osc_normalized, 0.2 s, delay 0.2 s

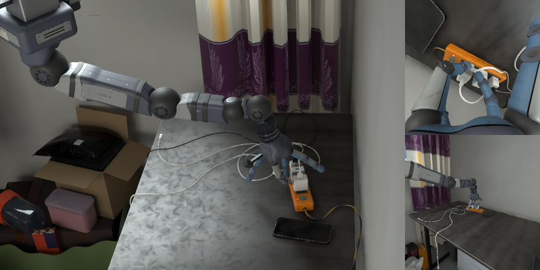R 405 -516 77, 16 -21 -97, 81 58 1, 13, tips 0 -14 147, 111 0 132, 0 14 147, -110 0 133. Base. Camera -681 -1588 1373, 48 65 -59, 75 -65 -10

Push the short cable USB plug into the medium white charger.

[0.009, -0.016, 0.027, -0.010, -0.011, 0.000, 1.00, 0.000, 0.000, 0.000, -0.006, 0.000, 0.004, 0.000, 0.000, 0.000, 0.008, 0.000, 0.006, 0.000, 0.000, 0.000]
